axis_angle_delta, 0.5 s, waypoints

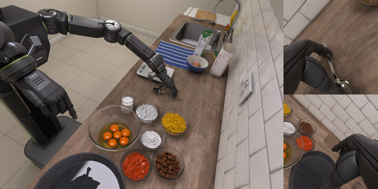R 529 -187 320, 0 0 -100, 100 0 0, 56, tips 13 -8 104, 13 86 105, 5 37 63, -9 34 56, -18 32 50. L 715 323 17, 2 1 -100, -100 -5 -2, 81, tips 13 11 103, 20 -89 104, 5 -92 105, -8 -34 56, -18 -33 50. Camera 798 -341 664, -22 65 -73, 90 42 10

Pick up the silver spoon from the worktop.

right position: 0.3 3.4 -1.9; rotation: 0.28 -0.18 0.94 2.2; gripper: 2.4; thumb: 0.1 2.4 -1.3; index: 0.1 -2.3 -1.3; middle: 0.0 0.0 0.0; ring: 0.0 0.0 0.0; little: 0.0 0.0 0.0
left position: -4.7 -1.3 -0.1; rotation: 0.00 0.07 -1.00 16.9; thumb: 0.0 0.0 0.0; index: 0.0 0.0 0.0; middle: 0.1 0.7 0.2; ring: 0.0 0.0 0.0; little: 0.0 0.0 0.0
